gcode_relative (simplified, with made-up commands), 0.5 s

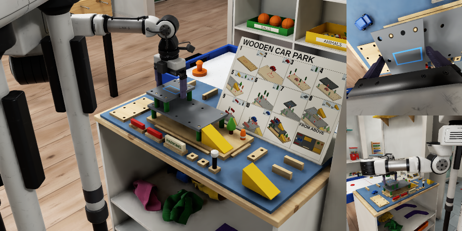R 614 -270 127, 0 0 -100, -59 -81 0, 110. Base. Camera -668 -538 757, 85 18 -49, 18 -98 -4

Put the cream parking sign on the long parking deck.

G91 G1 X-3.8 Y-0.6 Z38.3 A0.0 B0.0 C-12.0 S70.0
